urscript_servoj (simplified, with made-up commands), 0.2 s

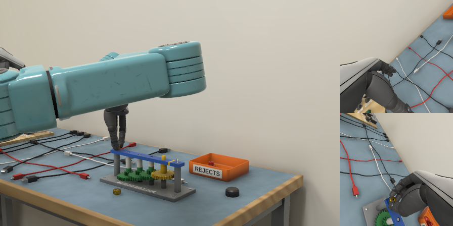R joints 112 32 -98 110 67 -61 55, 531 -46 96, 0 0 -100, 86 52 0, 7, tips 14 36 124, 24 59 125, 6 59 125. L joints 79 63 -32 129 72 -105 51, 460 292 206, 0 0 -100, -100 0 0, 96, tips 15 12 123, 21 -106 124, 4 -106 125. Torso joints 223. Base. Camera -269 -860 375, 77 61 -17, 62 -78 -1
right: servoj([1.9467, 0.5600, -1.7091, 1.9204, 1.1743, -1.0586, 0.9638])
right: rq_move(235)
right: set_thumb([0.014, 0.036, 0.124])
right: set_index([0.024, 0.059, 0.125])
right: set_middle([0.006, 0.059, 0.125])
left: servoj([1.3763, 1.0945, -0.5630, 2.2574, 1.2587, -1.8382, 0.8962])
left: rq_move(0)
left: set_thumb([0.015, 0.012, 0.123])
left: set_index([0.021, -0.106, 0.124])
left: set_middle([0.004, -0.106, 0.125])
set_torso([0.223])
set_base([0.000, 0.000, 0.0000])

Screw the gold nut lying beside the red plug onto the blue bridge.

right: servoj([1.9590, 0.4381, -1.7106, 1.9353, 1.0506, -1.3661, 1.4990])
right: rq_move(255)
right: set_thumb([0.017, 0.059, 0.115])
right: set_index([0.022, 0.049, 0.121])
right: set_middle([0.006, 0.047, 0.120])
left: servoj([1.3757, 1.0954, -0.5624, 2.2576, 1.2590, -1.8373, 0.8958])
set_base([0.000, 0.000, 0.0003])
